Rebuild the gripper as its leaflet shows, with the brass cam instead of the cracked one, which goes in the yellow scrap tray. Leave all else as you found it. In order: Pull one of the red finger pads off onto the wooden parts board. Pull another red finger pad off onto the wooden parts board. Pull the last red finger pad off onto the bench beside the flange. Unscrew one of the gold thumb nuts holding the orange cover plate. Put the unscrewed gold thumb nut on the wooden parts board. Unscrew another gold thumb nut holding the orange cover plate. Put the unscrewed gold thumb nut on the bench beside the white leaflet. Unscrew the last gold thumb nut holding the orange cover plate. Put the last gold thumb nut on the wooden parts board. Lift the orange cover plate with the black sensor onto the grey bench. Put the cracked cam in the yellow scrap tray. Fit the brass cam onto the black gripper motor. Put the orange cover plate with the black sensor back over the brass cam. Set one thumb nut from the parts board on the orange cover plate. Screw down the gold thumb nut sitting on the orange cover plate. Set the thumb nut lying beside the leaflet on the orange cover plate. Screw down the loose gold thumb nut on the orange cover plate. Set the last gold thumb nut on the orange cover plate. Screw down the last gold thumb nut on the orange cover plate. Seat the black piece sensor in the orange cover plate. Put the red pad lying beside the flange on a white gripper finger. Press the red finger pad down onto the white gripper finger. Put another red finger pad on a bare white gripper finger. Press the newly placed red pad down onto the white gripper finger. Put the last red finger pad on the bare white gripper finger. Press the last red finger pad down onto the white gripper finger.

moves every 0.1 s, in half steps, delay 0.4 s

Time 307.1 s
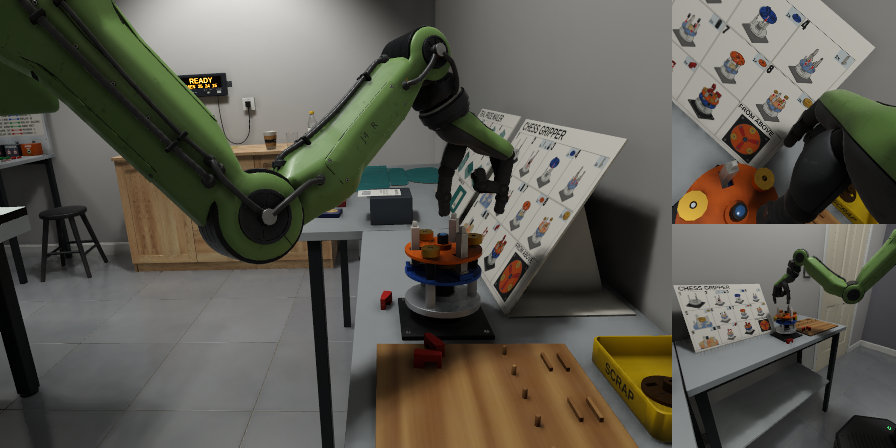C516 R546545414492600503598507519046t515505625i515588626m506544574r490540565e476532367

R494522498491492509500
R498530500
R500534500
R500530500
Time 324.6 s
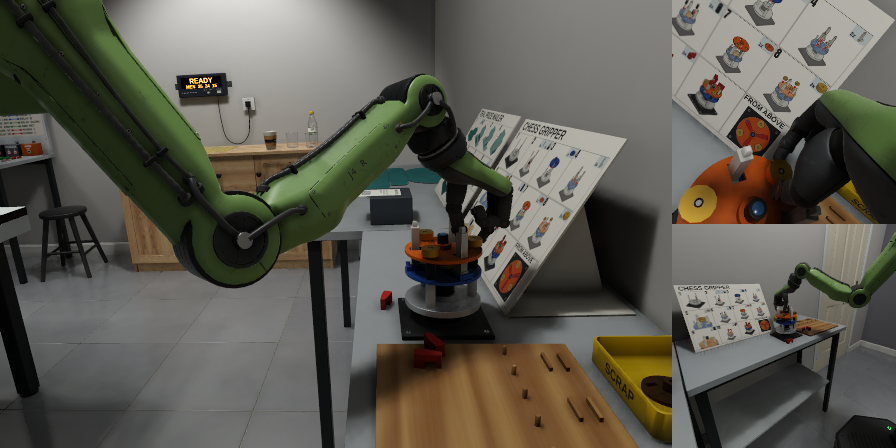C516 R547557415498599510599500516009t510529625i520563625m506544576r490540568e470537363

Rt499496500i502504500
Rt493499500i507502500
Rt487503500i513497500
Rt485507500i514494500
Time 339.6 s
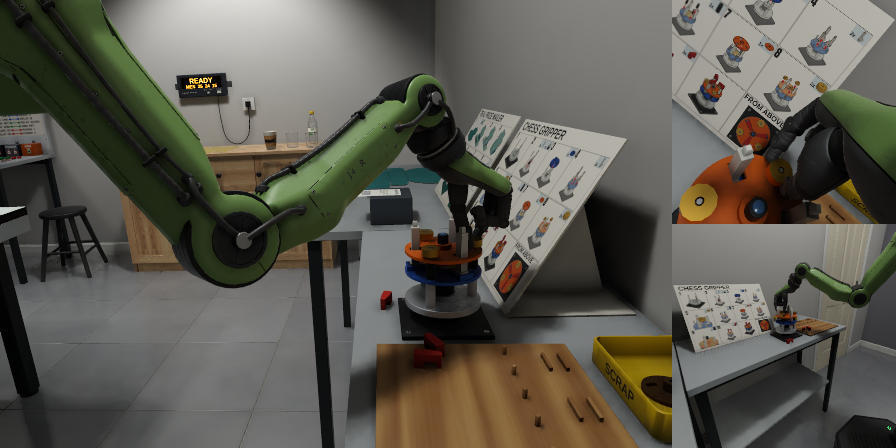C516 R547557415498599510599500516002t502534624i528558625m506544576r490540568e470537363

Rt511507498i494493498
Rt511508498i495493498
hold
Rt506497500i497503500
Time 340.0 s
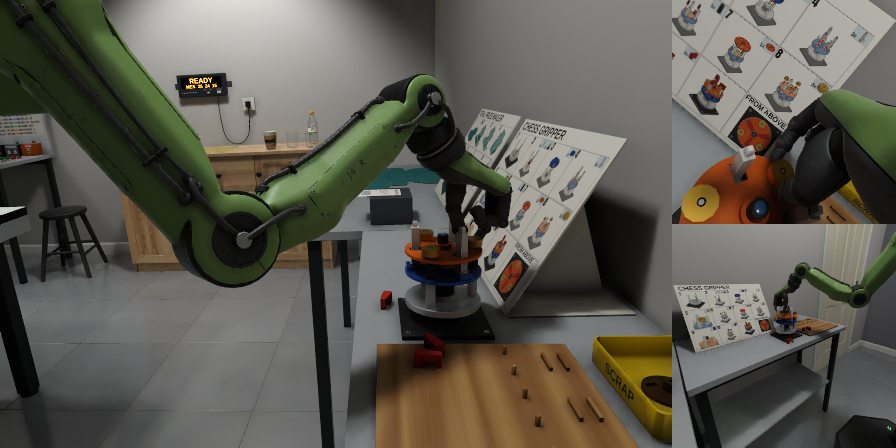C516 R547557415498599510599500516007t507531624i522562625m506544576r490540568e470537363

Rt506494500i498506500
Rt503495500i499505500
R500500498t495498500i505502500
Rt488502500i512498500
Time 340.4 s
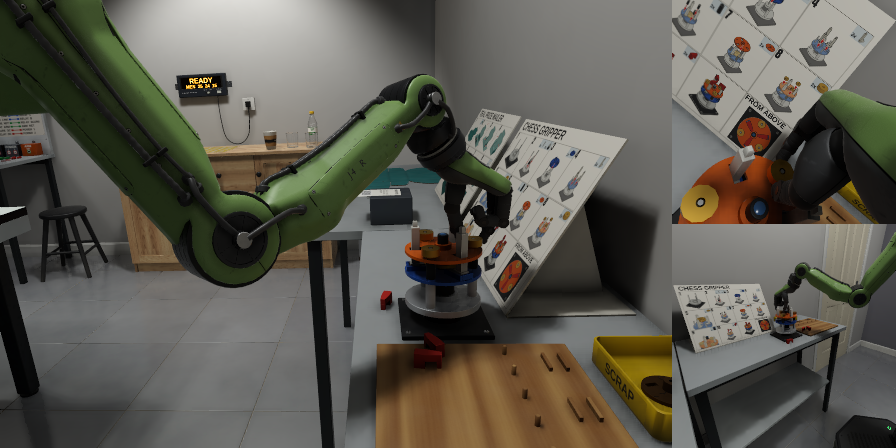C516 R547557415498599510599500516009t510530624i517563626m506544576r490540568e470537363

Rt485506500i514494500
Rt489508500i510493500
Rt497509500i503492499
Rt505510499i497490498
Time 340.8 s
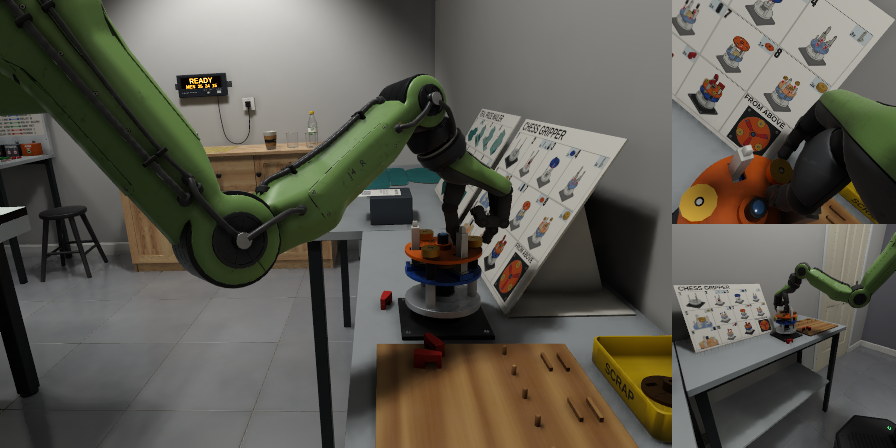C516 R547557415498599510599500516017t512524624i519568626m506544576r490540568e470537363

Rt508511499i494489497
Rt509506500i495493498
hold
Rt509505499i495494498
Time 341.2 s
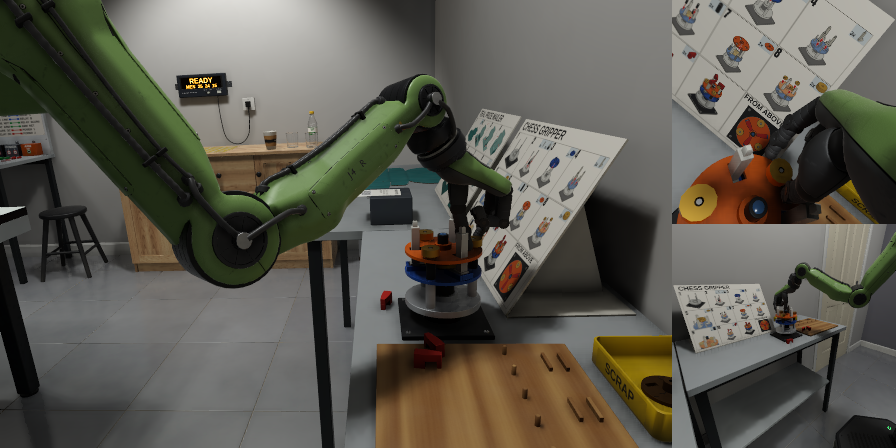C516 R547557415498599510599500516004t500533624i530560625m506544576r490540568e470537363

Rt510506499i494495498
Rt511506498i494495497
Rt511507498i494494497
Rt511507497i494493497
Rt511508498i494493498
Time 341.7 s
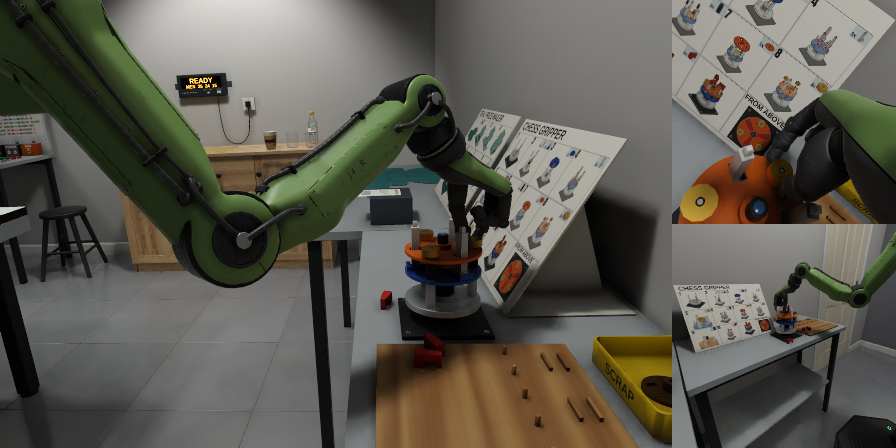C516 R547557415498599510599500516004t503533625i527559626m506544576r490540568e470537363

Rt511508498
Rt507498500i497502500
Rt506495500i498505500
Rt504495500i499505500
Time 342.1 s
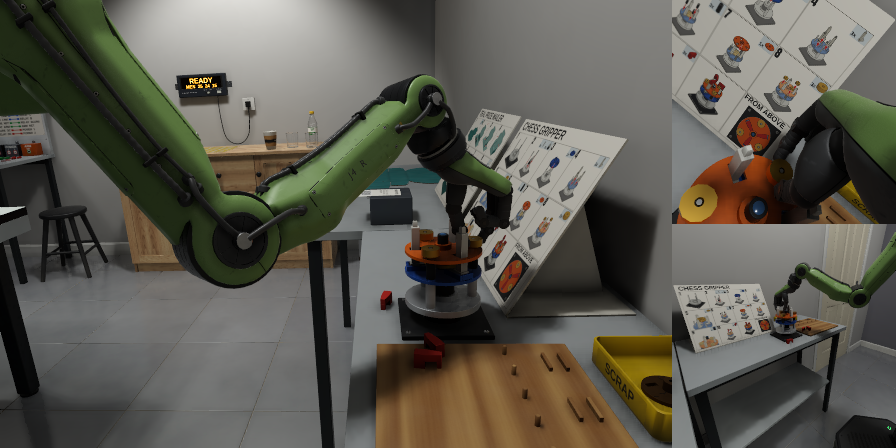C516 R547557415498599510599500516008t508531624i519563625m506544576r490540568e470537363

Rt498497500i504503500
Rt491500500i510500500
Rt486505500i514495500
Rt486507500i512493500
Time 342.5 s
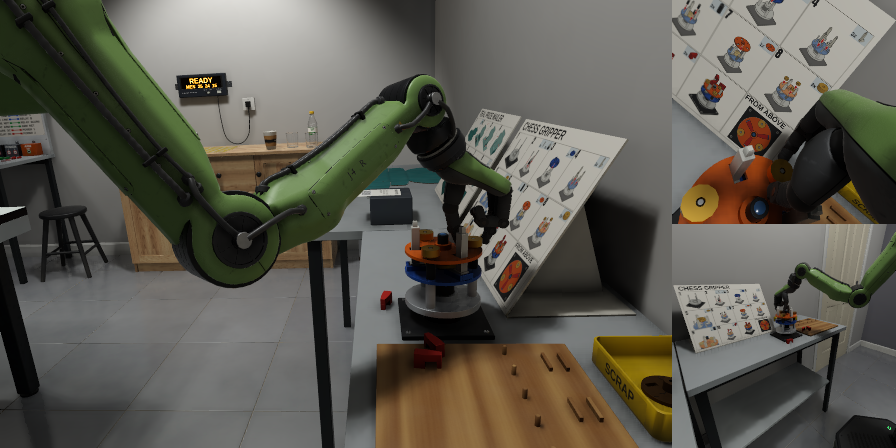C516 R547557415498599510599500516014t514527624i515567626m506544576r490540568e470537363

Rt493508500i506492499
Rt502510500i499491499
Rt507511499i494489497
Rt509507500i494492498
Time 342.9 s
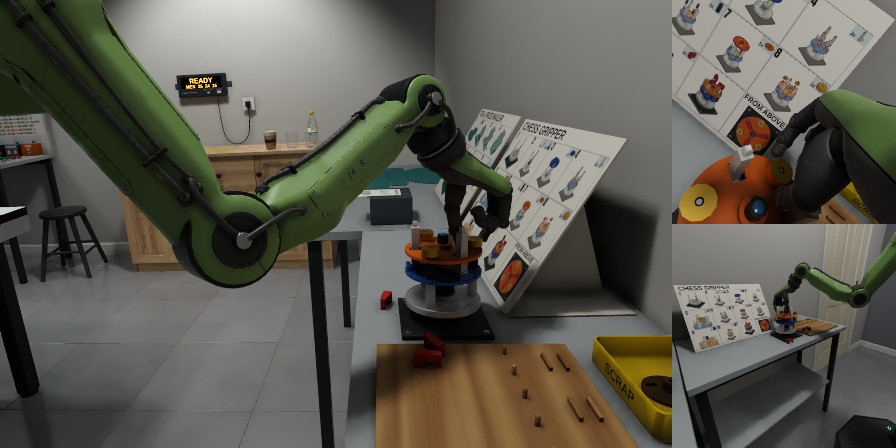C516 R547557415498599510599500516011t501528624i529565626m506544576r490540568e470537363

hold
Rt509505499i495494498
Rt510505499i495494498
Rt511505498i494495497
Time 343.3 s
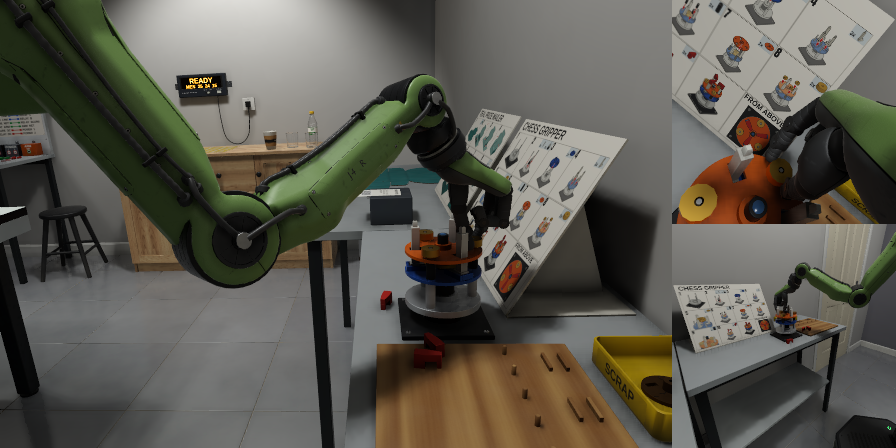C516 R547557415498599510599500516001t501535624i528558625m506544576r490540568e470537363

Rt511506498i494494497
Rt511507498i494494497
Rt511508498i494493498
Rt511508498
Rt507498500i496502500
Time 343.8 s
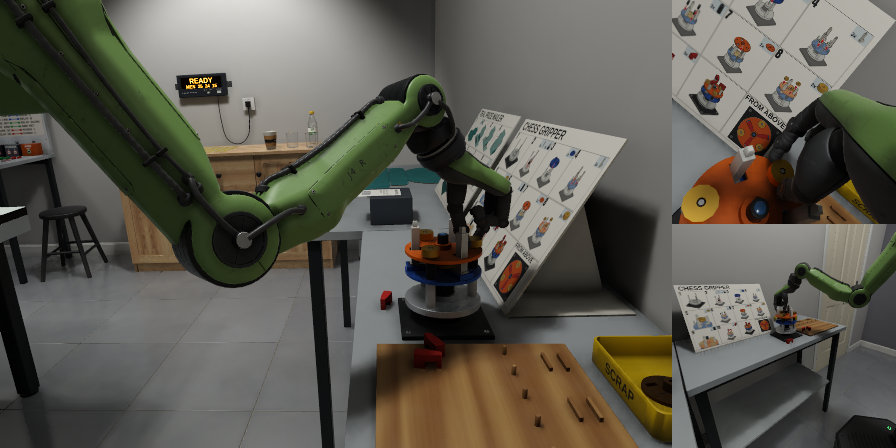C516 R547557415498599510599500516005t505532624i525560626m506544576r490540568e470537363

Rt506496500i498503500
Rt505495500i499505500
Rt500497500i501504500
Rt493499500i507501500
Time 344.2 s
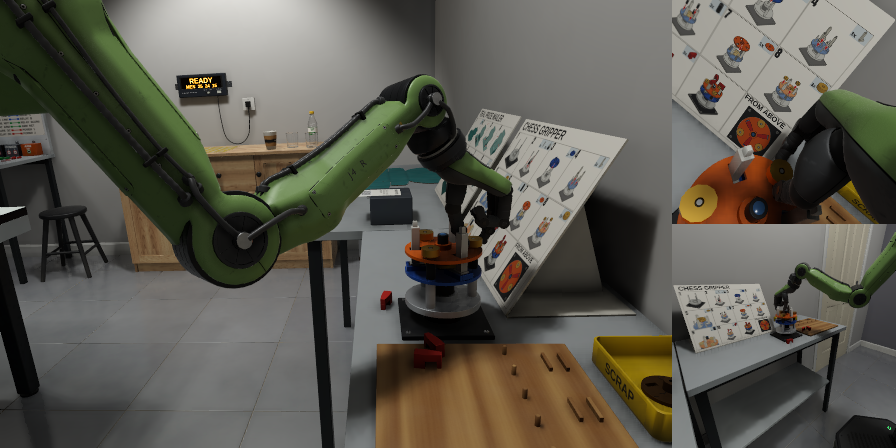C516 R547557415498599510599500516009t509530624i517563626m506544576r490540568e470537363

Rt487503500i512497500
Rt485507500i514493500
Rt490508500i509492499
Rt499509500i502492499
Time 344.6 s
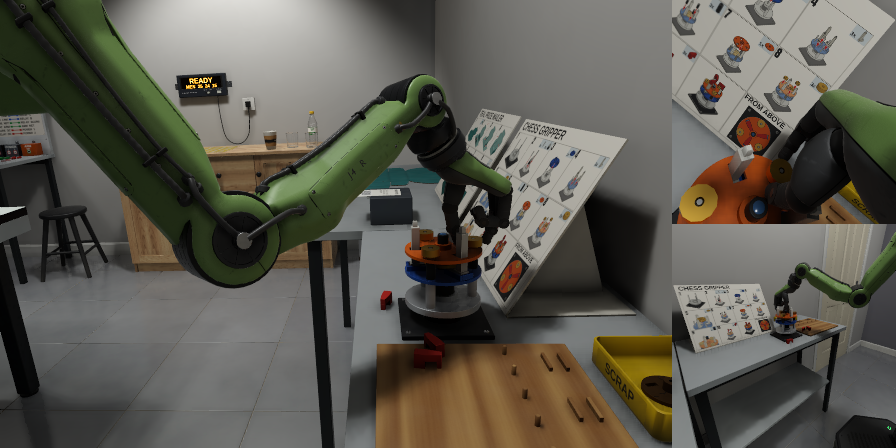C516 R547557415498599510599500516016t515525624i516568626m506544576r490540568e470537363

Rt506510499i496490498
Rt509510499i494490498
Rt509506500i495493498
Ri495494498
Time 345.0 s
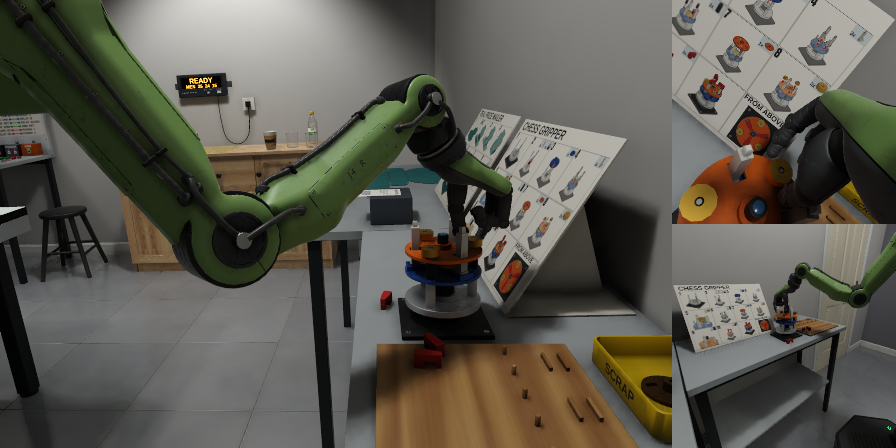C516 R547557415498599510599500516008t499530624i531563626m506544576r490540568e470537363

Rt509505499i495495497
Rt510505498i494495497
Rt511506498i494495497
Rt511507498i493494498
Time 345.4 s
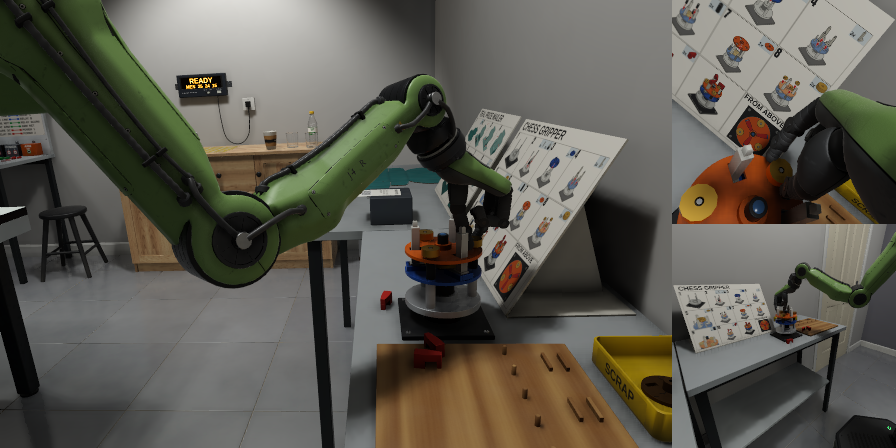C516 R547557415498599510599500516002t502534625i528558626m506544576r490540568e470537363

Rt511507498i494493498
Rt511508498i495493498
hold
Rt506497500i497502500
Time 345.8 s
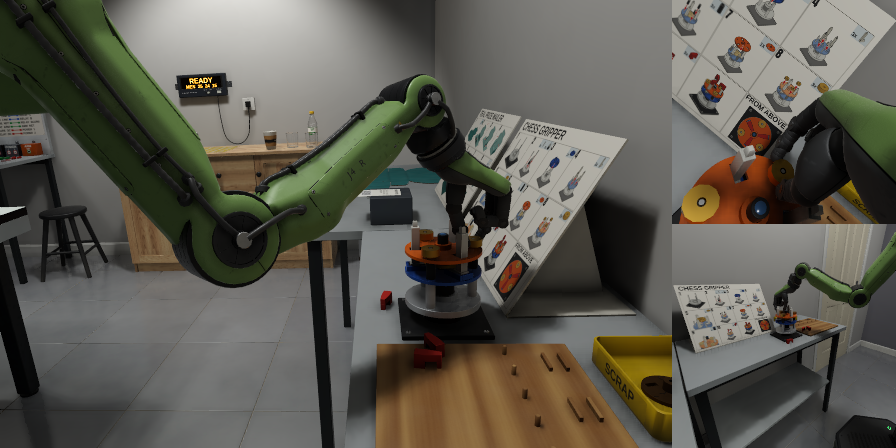C516 R547557415498599510599500516007t507531624i522562625m506544576r490540568e470537363

Rt506495500i498505500
Rt504495500i499505500
Rt497497500i505503500
Rt489501500i510499500
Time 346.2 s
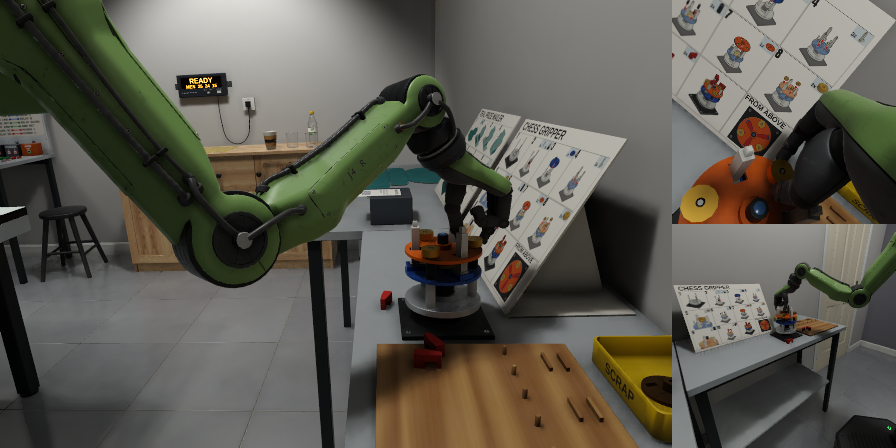C516 R547557415498599510599500516010t510529624i516564626m506544576r490540568e470537363

Rt485506500i514495500
Rt487508500i512493500
Rt495509500i505492499
Rt504510499i498491498
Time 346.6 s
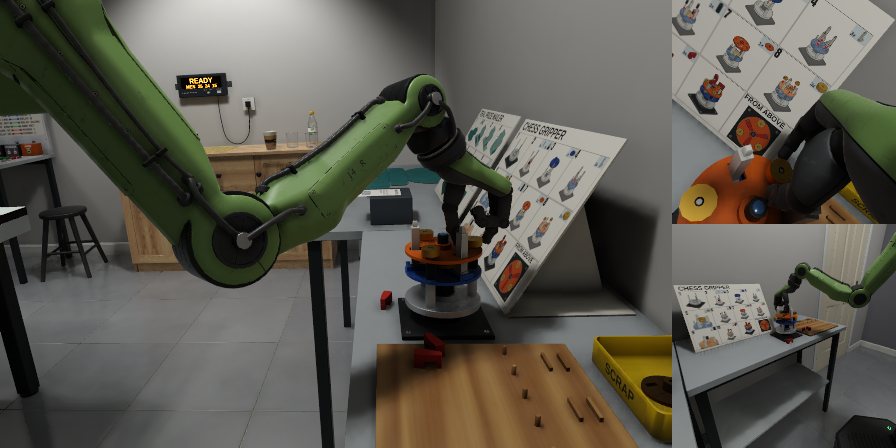C516 R547557415498599510599500516017t512524624i518569626m506544576r490540568e470537363

Rt509511499i494489497
Rt510506500i495492498
hold
Rt509505499i495494498
